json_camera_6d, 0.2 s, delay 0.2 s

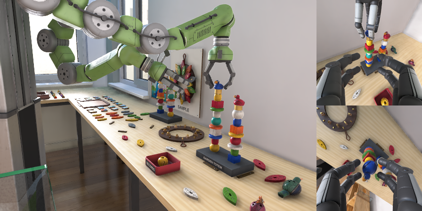R 239 -81 934, -1 98 21, 95 7 -29, 40, tips 18 -27 146, 18 29 146, -18 27 146, -18 -27 146. L 99 -77 938, 86 50 9, -3 22 -98, 42, tips 18 29 146, 18 -29 147, -18 -29 146, -18 29 146. Base. Camera 1191, 1 -98 -22
{"right": {"position": [0.239, -0.081, 0.934], "rotation": [0.302, -0.203, 0.931, 0.953, 0.070, -0.294], "gripper": 0.040, "thumb": [0.018, -0.027, 0.146], "index": [0.018, 0.029, 0.146], "middle": [-0.018, 0.027, 0.146], "ring": [-0.018, -0.027, 0.146]}, "left": {"position": [0.099, -0.077, 0.938], "rotation": [0.507, -0.838, -0.201, -0.026, 0.218, -0.976], "gripper": 0.042, "thumb": [0.018, 0.029, 0.146], "index": [0.018, -0.029, 0.147], "middle": [-0.018, -0.029, 0.146], "ring": [-0.018, 0.029, 0.146]}, "base": [0.000, 0.000, 0.000]}

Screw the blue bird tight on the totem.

{"right": {"position": [0.239, -0.081, 0.934], "rotation": [-0.456, -0.196, 0.868, 0.890, -0.095, 0.446], "gripper": 0.040, "thumb": [0.018, -0.028, 0.146], "index": [0.018, 0.029, 0.146], "middle": [-0.018, 0.028, 0.146], "ring": [-0.018, -0.029, 0.146]}, "left": {"position": [0.099, -0.077, 0.938], "rotation": [0.507, -0.838, -0.201, -0.026, 0.218, -0.976], "gripper": 0.042, "thumb": [0.018, 0.029, 0.146], "index": [0.018, -0.030, 0.146], "middle": [-0.018, -0.029, 0.146], "ring": [-0.018, 0.029, 0.146]}, "base": [0.000, 0.000, 0.000]}
